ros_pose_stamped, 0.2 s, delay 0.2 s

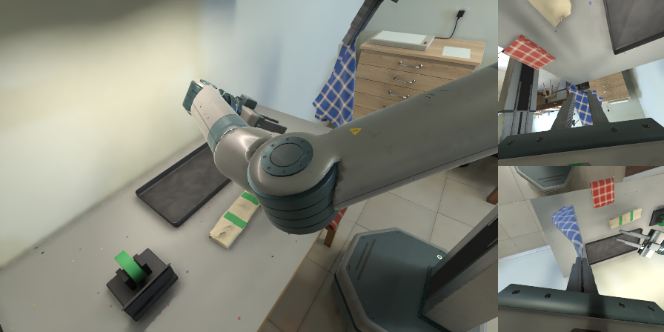R 495 -31 1168, 35 20 -91, 31 90 32, 2. L 571 220 983, -32 -75 -57, 92 -39 0, 31. Base. Camera 259 740 1378, 47 -57 -67, -79 -61 -5
right_pose: {position: {x: 0.4947, y: -0.0310, z: 1.1675}, orientation: {x: 0.185, y: 0.961, z: 0.134, w: 0.157}}
right_gripper: {position: 0.0020}
left_pose: {position: {x: 0.5715, y: 0.2205, z: 0.9828}, orientation: {x: 0.740, y: 0.490, z: -0.386, w: 0.254}}
left_gripper: {position: 0.0306}
base: {forward: 0.0000, left: 0.0000, turn_left: 0.000}

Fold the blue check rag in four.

right_pose: {position: {x: 0.4951, y: -0.0320, z: 1.1663}, orientation: {x: 0.045, y: 0.969, z: 0.140, w: 0.197}}
right_gripper: {position: 0.0000}
left_pose: {position: {x: 0.5714, y: 0.2207, z: 0.9828}, orientation: {x: 0.740, y: 0.490, z: -0.386, w: 0.254}}
base: {forward: 0.0000, left: 0.0002, turn_left: 0.000}
